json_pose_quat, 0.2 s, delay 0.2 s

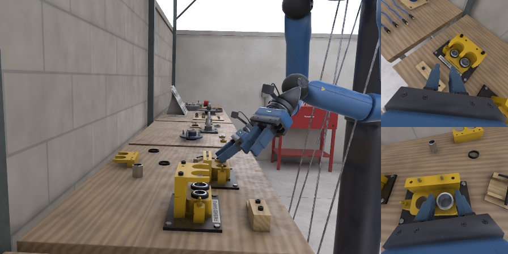R 421 -108 71, 75 -17 -64, -22 -97 0, 48. L 474 220 172, 68 21 -71, 29 -96 -1, 25. Base. Camera 862 969 348, -28 -95 -15, -96 28 3
{"right": {"position": [0.421, -0.108, 0.071], "rotation": [0.048, 0.901, -0.103, 0.420], "gripper": 0.048}, "left": {"position": [0.474, 0.220, 0.172], "rotation": [0.059, -0.914, -0.136, -0.378], "gripper": 0.025}, "base": [0.000, 0.000, 0.000]}

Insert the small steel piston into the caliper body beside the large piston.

{"right": {"position": [0.422, -0.107, 0.101], "rotation": [0.048, 0.900, -0.103, 0.421], "gripper": 0.054}}
